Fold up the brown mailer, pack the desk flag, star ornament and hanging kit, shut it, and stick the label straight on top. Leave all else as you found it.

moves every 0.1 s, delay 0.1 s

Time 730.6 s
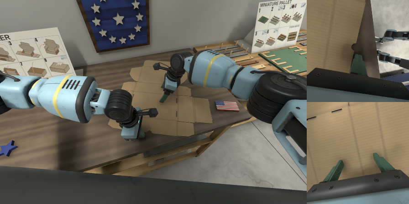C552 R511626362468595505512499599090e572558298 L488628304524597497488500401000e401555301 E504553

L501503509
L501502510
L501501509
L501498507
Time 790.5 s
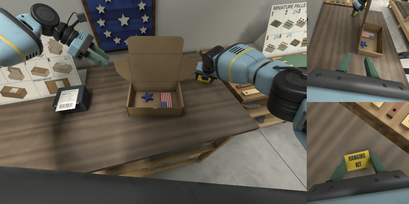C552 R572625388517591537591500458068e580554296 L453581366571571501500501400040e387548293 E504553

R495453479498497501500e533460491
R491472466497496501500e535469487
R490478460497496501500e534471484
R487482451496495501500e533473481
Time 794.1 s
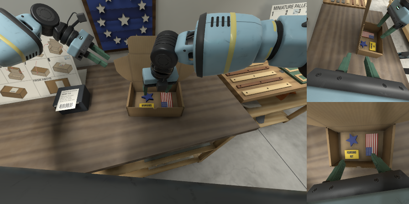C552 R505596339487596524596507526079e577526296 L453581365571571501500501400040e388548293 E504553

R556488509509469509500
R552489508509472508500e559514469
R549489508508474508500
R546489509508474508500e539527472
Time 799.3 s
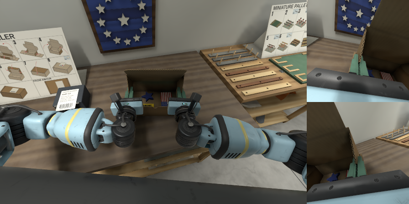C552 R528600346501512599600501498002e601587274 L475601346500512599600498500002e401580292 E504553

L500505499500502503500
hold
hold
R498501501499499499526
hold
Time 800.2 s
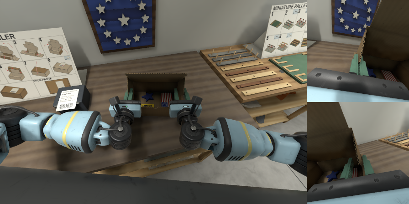C552 R528601345498510599600498502028e604586273 L475602345503509600600501497002e399579291 E504553

R511494466496501501500e514500489
R535488481486506502500e527483491
R547485502477507501500e532472492
R539489521474502500500e525474494
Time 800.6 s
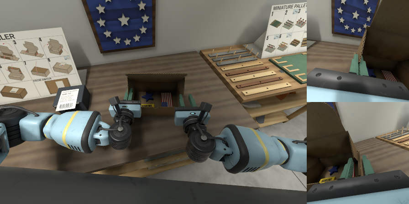C552 R534598335500520598600499500030e611584269 L476602345504509600600501496002e399579291 E504553

R537491535474500498500e517479497
R533489539474496495500e509483502
R531485538475492493500e503484507
R529480529478488491500e502478510
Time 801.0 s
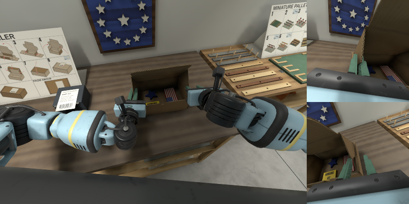C552 R539594343488556582599500514035e616576269 L480601345504510599600501496007e403580292 E504553

R500500500500500500510e500500500 L500500500500500500500
R500504497505506502500e501506496
R501501499501502501497
hold
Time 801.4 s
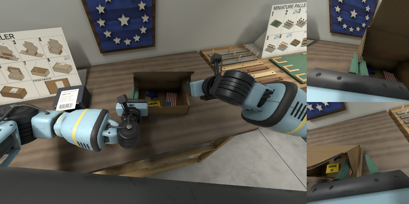C552 R539593346479566572596501527045e616574270 L481601345502511599600501498002e404580293 E504553

hold
R505500503 L497501501
R502502502
R498502500 L497502501
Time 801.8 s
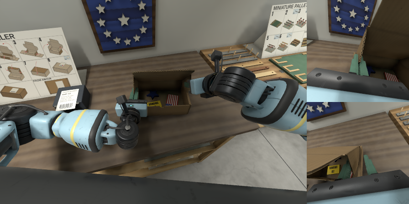C552 R538592346480566572596500527036e615575271 L481601345503511599600501497002e404580293 E504553

R499494493 L497503501
R501485484 L498503500
R503481478 L498504500
R503483476 L498504501
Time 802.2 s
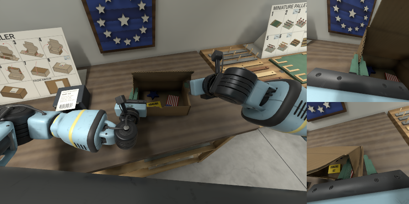C552 R538590343481566572597500526035e616574271 L481601345505511599600500495002e403580292 E504553

R502491481 L499504501
R499502487499501500465
R489512488495505499500
R477517489491510499500e469508524
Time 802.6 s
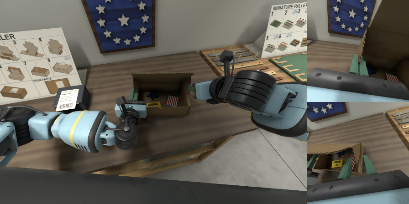C552 R538586334481566572597500525028e618573269 L481602345504509599600501495002e403581292 E504553

R462519498488515498500e445509538
R453518505486517497500e431508541
R467510504491512498500
R489503501497504499500
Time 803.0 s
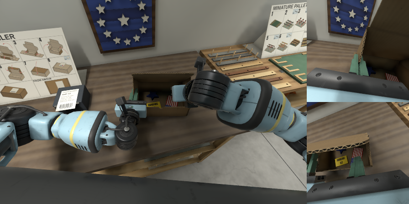C552 R524594333497578562600500505000e597577283 L481602345504509599600501495002e403581292 E504553

hold
R501500500
R499503502 L498503501
R498519513
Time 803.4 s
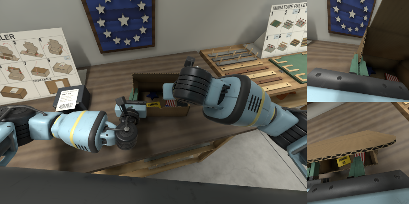C552 R521595333500580560600499502000e592577285 L481602345504509599600501496002e403581292 E504553

R497536523
R498540526
R498536524
R498528521501500501500e497506498
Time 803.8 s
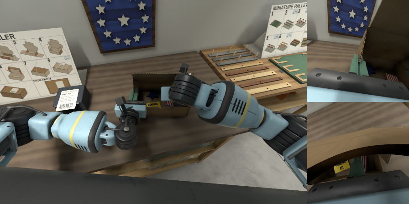C552 R520607341500580560600499502000e591582283 L481602345504509599600501495002e403581292 E504553

R499524519
R500520516
R500518512
R500513507
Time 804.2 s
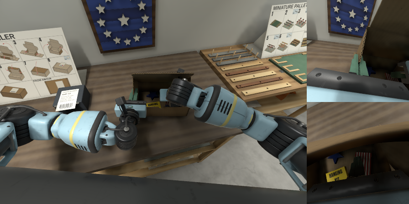C552 R520618350499580560600500501000e589584283 L481602345504509599600501495002e403581292 E504553

R500509502
hold
R500502500
hold
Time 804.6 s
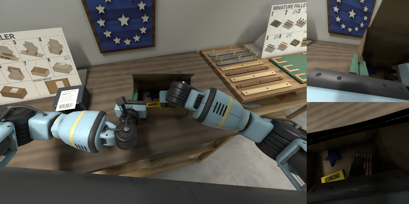C552 R520622351499580560600500501000e588586282 L481602345504509599600502495002e403581292 E504553

hold
R500502501
R500502502
R500502506501500500500
R500502511
R499502512501500499500
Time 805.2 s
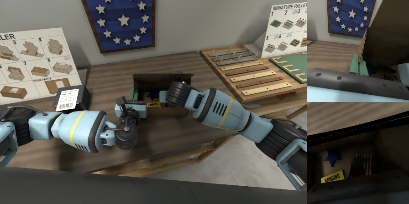C552 R520622352499579561600500501000e588586282 L481602345504509599600502495002e403580292 E504553

R499502512
R500501508501499500500
R501500503
R500496500
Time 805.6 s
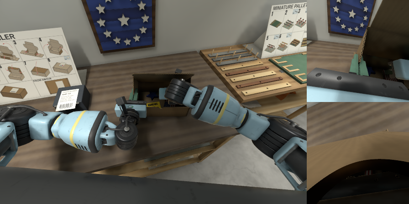C552 R519622357499578562600500502000e587585283 L481602345504509599600502495002e403581292 E504553

R500491496
R500478482e508492501
R501467467499501500500e513490501
R500460462
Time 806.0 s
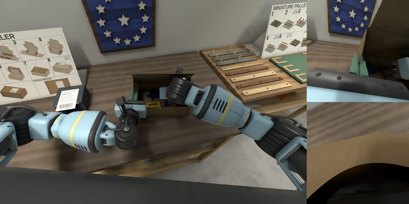C552 R520617353499578562600500502000e589584283 L481602345504509599600501495002e403581292 E504553

R500459462498500500500
R500458463
R501461466
R501476480e499490505
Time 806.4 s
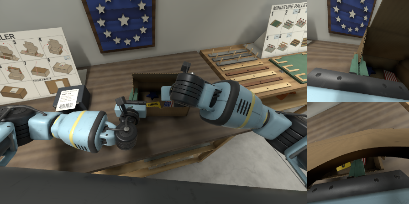C552 R520599336498579561600500502000e592580284 L481602345504509599600501496002e403581292 E504553

R500492493
R500499500
hold
hold
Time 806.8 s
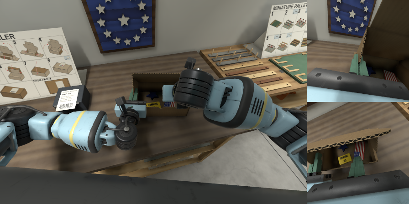C552 R520593330499579561600500502000e592577285 L481602345504509599600501496002e403581292 E504553

hold
hold
R499500501
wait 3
R525499496502500500528
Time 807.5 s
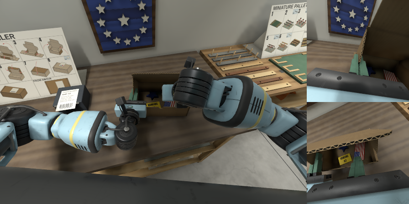C552 R520593331499579561600500502000e592577285 L481602345504509599600501496002e403581292 E504553

R550498493505500500500
R559497498506498500500e559493465
R556495507504495500500e557486462
R548491521501488499500e548480466
